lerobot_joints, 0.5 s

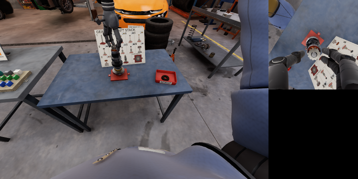R joints 126 12 -106 94 -78 33 134, 731 84 256, 2 2 -100, 79 61 3, 53, tips 0 -38 176, 15 37 178, -15 37 178. Torso joints 494. Base. Camera 133 -8 525, 63 -4 -77, -6 -100 0
{"j1.pos": 126.3, "j2.pos": 11.8, "j3.pos": -105.7, "j4.pos": 94.4, "j5.pos": -78.3, "j6.pos": 33.4, "j7.pos": 133.7, "grip.pos": 35, "thumb_x.pos": 0.0, "thumb_y.pos": -38.5, "thumb_z.pos": 176.4, "index_x.pos": 15.2, "index_y.pos": 36.7, "index_z.pos": 177.7, "middle_x.pos": -15.2, "middle_y.pos": 37.0, "middle_z.pos": 177.8, "t1.pos": 494.4, "forward.pos": 0.0, "left.pos": 0.0, "turn_left.pos": 0.0}

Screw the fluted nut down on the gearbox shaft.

{"j1.pos": 137.8, "j2.pos": 11.1, "j3.pos": -112.7, "j4.pos": 97.6, "j5.pos": -70.1, "j6.pos": 43.2, "j7.pos": 137.5, "grip.pos": 46, "thumb_x.pos": 0.0, "thumb_y.pos": -47.0, "thumb_z.pos": 176.3, "index_x.pos": 15.2, "index_y.pos": 45.9, "index_z.pos": 177.7, "middle_x.pos": -15.2, "middle_y.pos": 45.9, "middle_z.pos": 178.0, "t1.pos": 494.4, "forward.pos": -0.1, "left.pos": 0.0, "turn_left.pos": 0.0}
